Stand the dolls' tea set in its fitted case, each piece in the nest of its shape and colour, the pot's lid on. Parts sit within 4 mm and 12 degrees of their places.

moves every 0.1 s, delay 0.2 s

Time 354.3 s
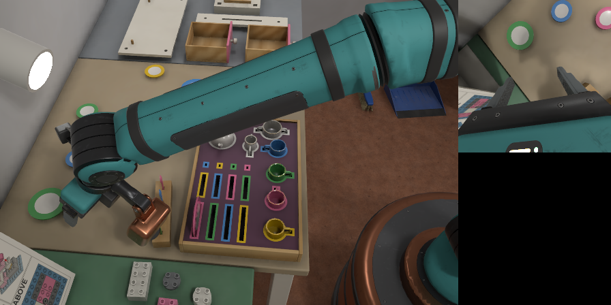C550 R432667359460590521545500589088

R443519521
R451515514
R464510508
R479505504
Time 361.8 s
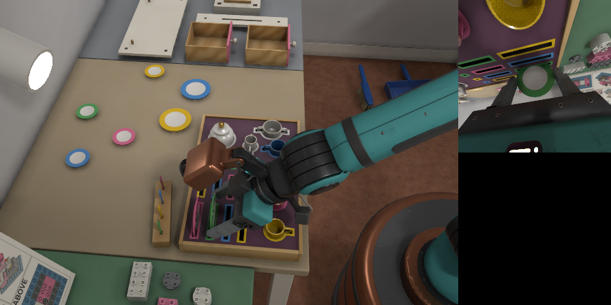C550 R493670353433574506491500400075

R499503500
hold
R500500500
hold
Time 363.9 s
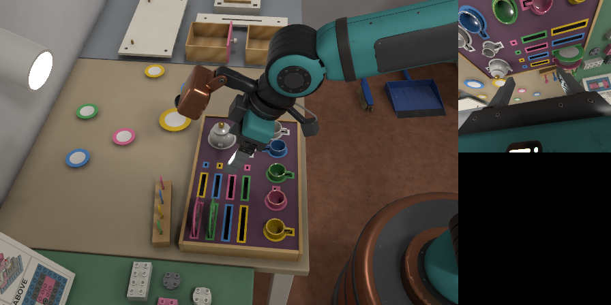C550 R502652382466594503491499400085

R493507571498501477503
R489510571498501477500
R485512569499501477500
R482514568499501478500
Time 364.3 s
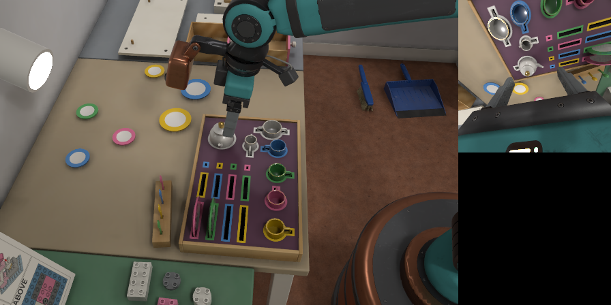C550 R500653402487599500490499401088

R479516566499501478500
R476518564498501478500
R474520563498500478500
R473523560498500478500
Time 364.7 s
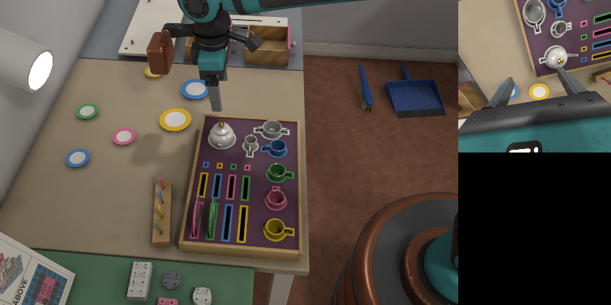C550 R494658423511599498489499401088

R473526558499500478500
R473529553499500480500
R477531544499501484500
R484531532499501489500
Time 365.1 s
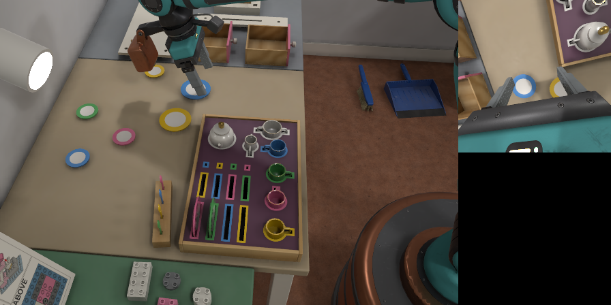C550 R485665442535594495489499401088

R491525519500500493500
R496515509
hold
hold
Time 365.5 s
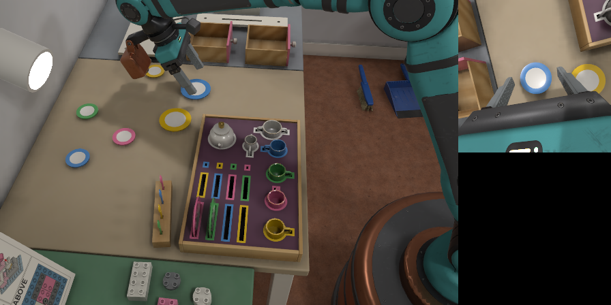C550 R479675453547588494488499401088

hold
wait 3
R501498498
hold
hold
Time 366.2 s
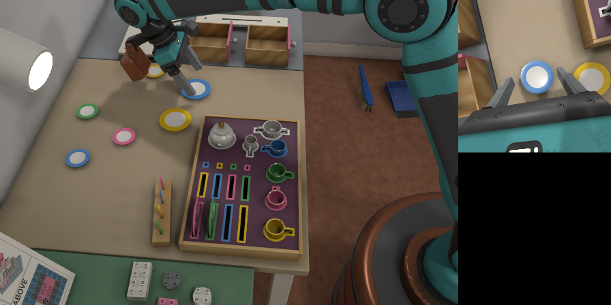C550 R479676453547588494488500401088

hold
hold
R500506498
R500512498
R500516498
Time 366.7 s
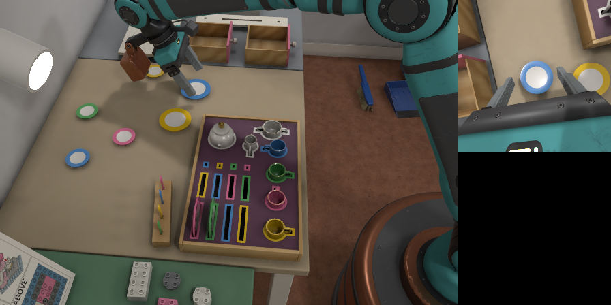C550 R479676453547588494488500401088

R500514499
R500509499
R501505499500500501494
R501502499
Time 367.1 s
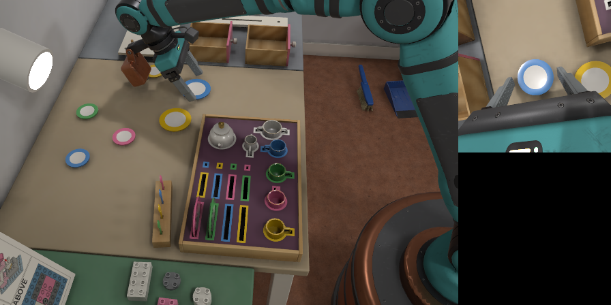C550 R479680453547588494488500401088

hold
hold
R500499499500500500489
hold
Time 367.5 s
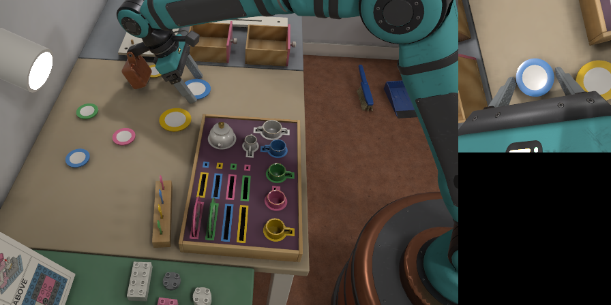C550 R479682453546588494488500401082

hold
hold
R501496498500500500495
R502487494
R503475487
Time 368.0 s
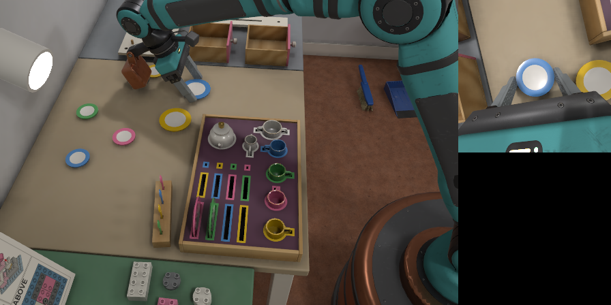C550 R479682453546588494488500401075

R505466471
R508462455
R510462442
R511464436500500502500
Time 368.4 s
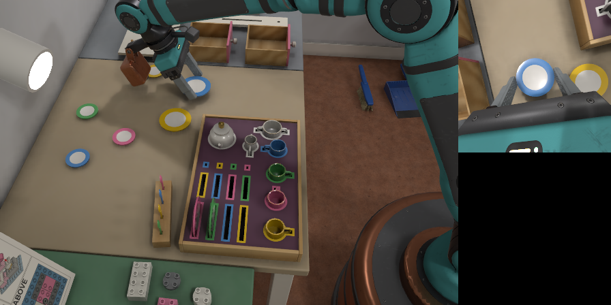C550 R479676449546588494488500401075

R511467433501500507500
R511470432502500514500
R512473431502500521500
R512474430503500527500
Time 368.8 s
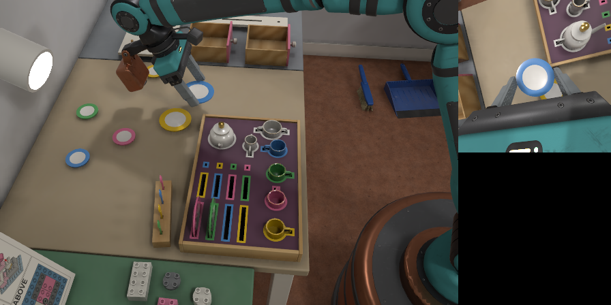C550 R483664427543590495489500401075

R512477430503500530500
R512479430503500532500
R512481429503499532500
R512483428503499533500
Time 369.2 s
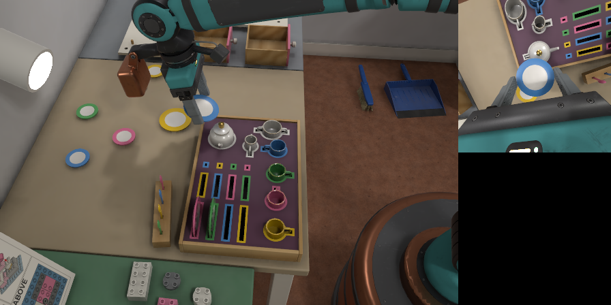C550 R487656405516599499489501401075

R512487428503499533500
R512491427503499533500
R512497427502499534500
R512504429502499534500
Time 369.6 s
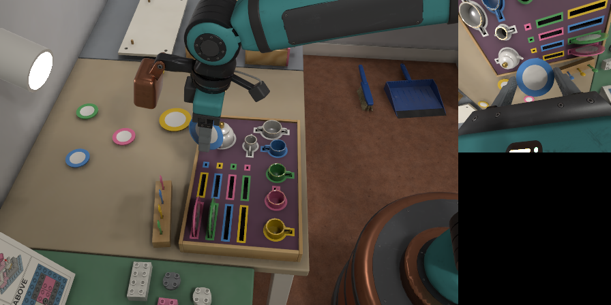C550 R490652385485599503490501401075

R511517436502499534500
R509528445502499531500
R507534460501498523500
R505534475500498514500
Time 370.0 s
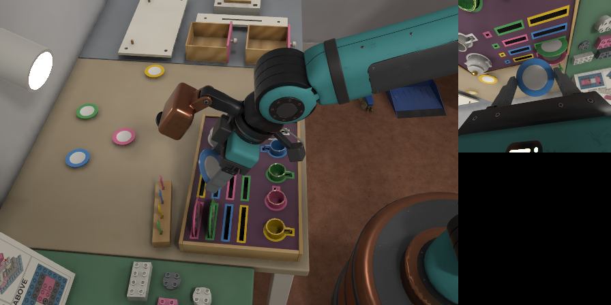C550 R494654360447584506490501401075

R503524487
hold
R501504498
hold
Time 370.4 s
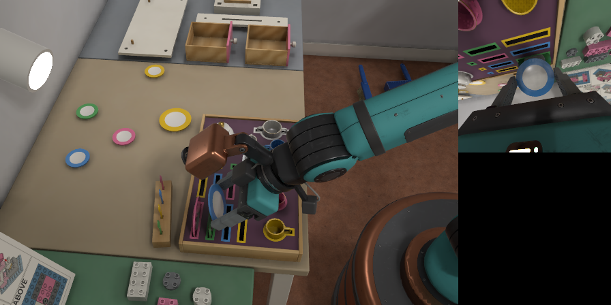C550 R495664352434575506491500400075

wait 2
R501499500
R501499500500500501500
R501499501
hold
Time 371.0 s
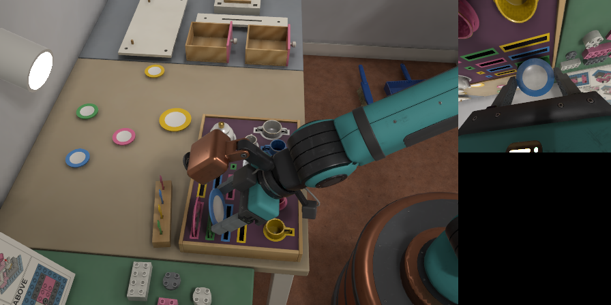C550 R495665352434575506491500400075

R501499501
hold
hold
R502503501
R504507501
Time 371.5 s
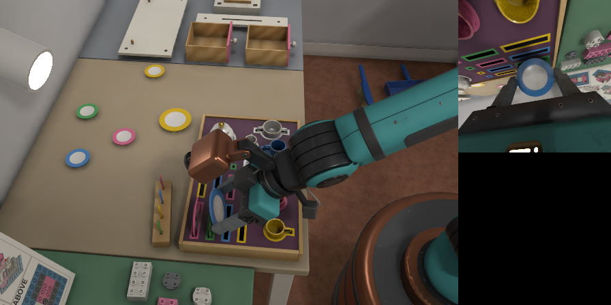C550 R495665352433574506491500400075

R505510501
R505509500
R508508499
R511506499
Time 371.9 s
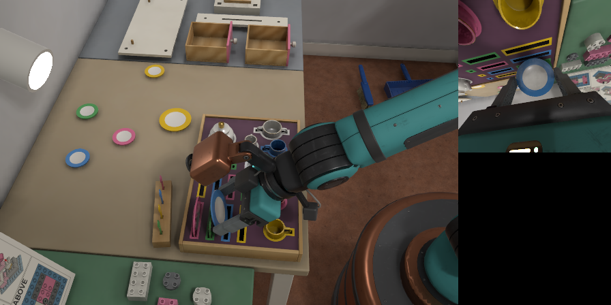C550 R496668353433574506491500400075

R512504499
R511503499
R508504499500500499504
R504506499
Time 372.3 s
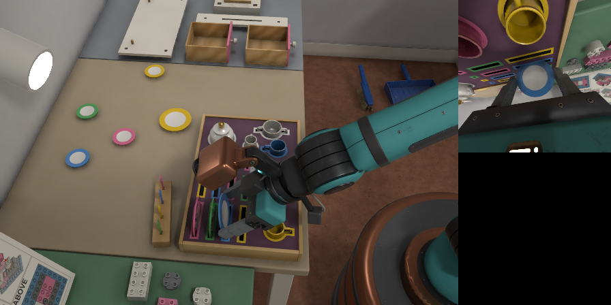C550 R498670352433574506491500400075

R501507500
R500506500
hold
hold
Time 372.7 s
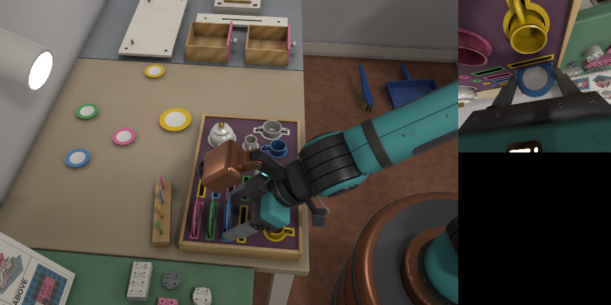C550 R500672352433574506491500400075

R500499500
hold
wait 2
R501499500500500500510
R501499500500500500507
